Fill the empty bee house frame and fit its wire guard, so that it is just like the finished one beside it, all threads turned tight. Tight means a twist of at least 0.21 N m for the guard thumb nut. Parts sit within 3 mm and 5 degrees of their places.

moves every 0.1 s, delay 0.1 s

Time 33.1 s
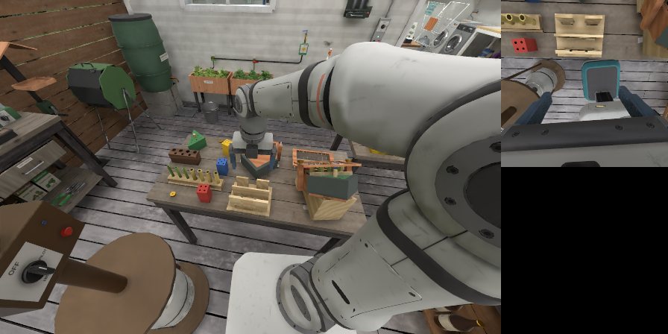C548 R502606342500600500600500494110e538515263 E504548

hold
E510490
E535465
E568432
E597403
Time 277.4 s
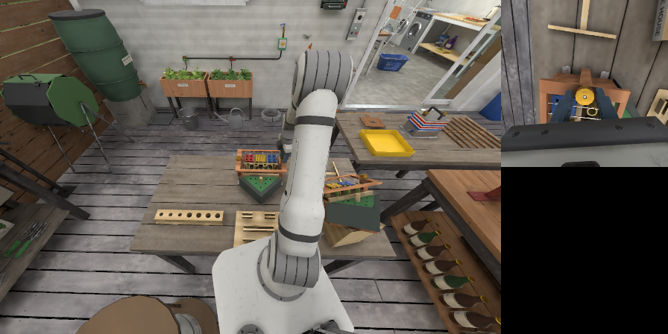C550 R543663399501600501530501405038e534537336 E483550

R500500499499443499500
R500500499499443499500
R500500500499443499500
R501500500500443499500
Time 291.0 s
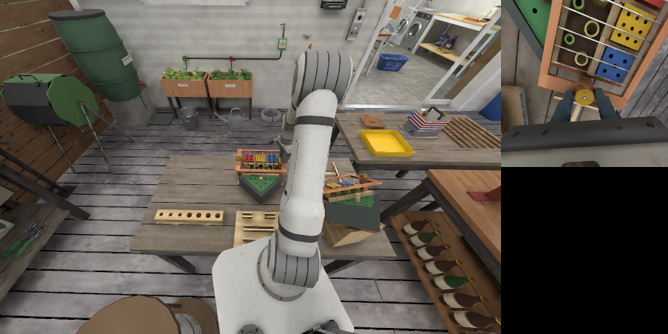C550 R543663399501600501452499588037e534537336 E483550

R500500500500450500489
R500499500500488500500
R501500500500529500500
R500500500501551501500
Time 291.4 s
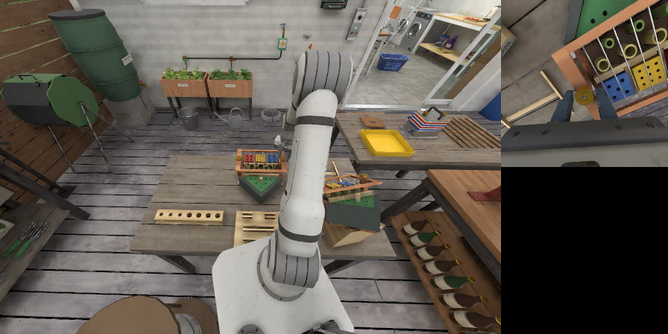C550 R543663399501600501412500547035e534537336 E483550

R500500500501555501500
R500500500500555501500
R500500500500555501496
R500500500501555501500
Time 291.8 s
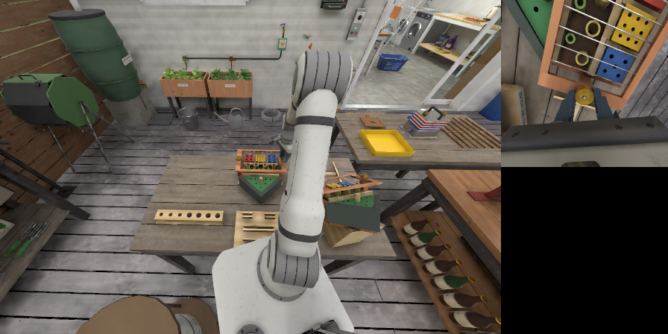C550 R543663399501600501469499595029e534537336 E483550

R500500500501555501500
R500500500501555501500
R500500500500555501500
R500500500500554501500
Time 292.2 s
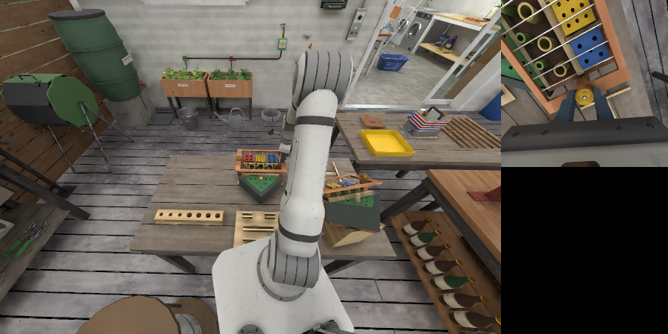C550 R543663399501600502547498588029e534537336 E483550

R500500500500554501500
R500500500501555501500
R500500500501555501500
R500500500500555501500
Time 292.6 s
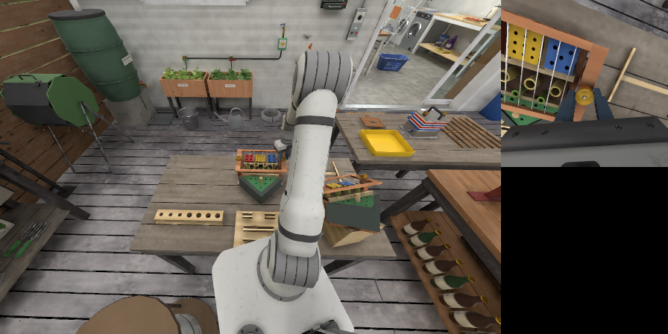C550 R543663399501600501596499528029e534537336 E483550

R500500500500555501500
R500500500500555501500
R500500500501555501500
R500500500501555501500
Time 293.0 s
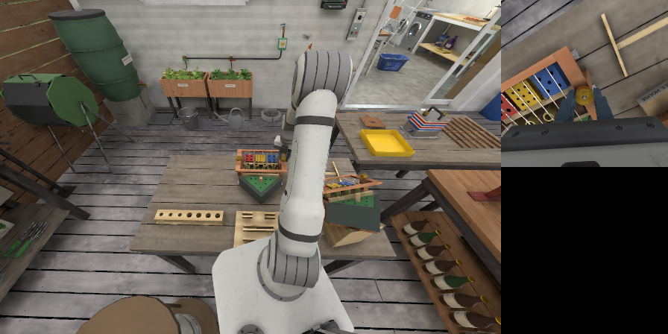C550 R543663399501600501587499450029e534537336 E483550

R500500500501554501500
R500500500501554501500
R500500500501555501500
R500500500501555501500
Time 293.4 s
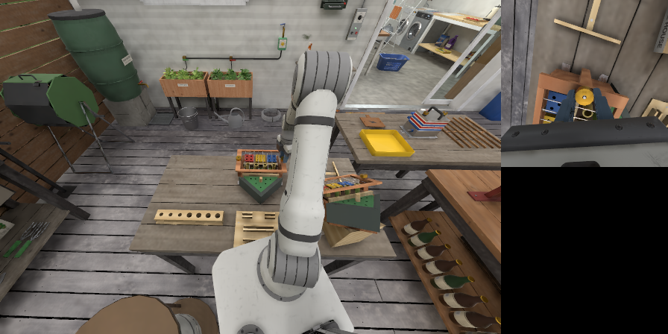C550 R543664399501600501525501403029e534537336 E483550

R500500500501555501500
R500500500501555501500
R500500500501555501500
R500500500500555501500
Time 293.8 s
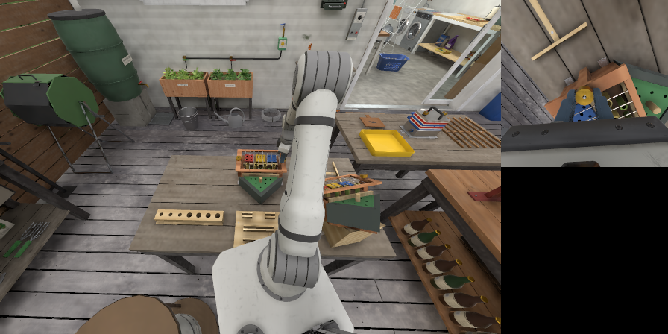C550 R543664399501600501448501415029e534537336 E483550

R500500500500551501500
R500500500500532500500
R500500500500512500500
hold
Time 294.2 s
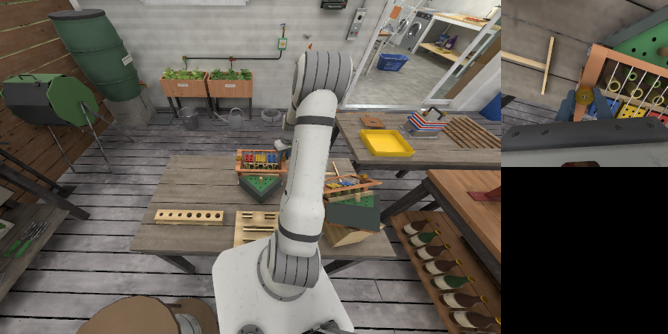C550 R543664399501600501406501466029e534537336 E483550

hold
R500500500500500500510
R500500500500500500509
hold
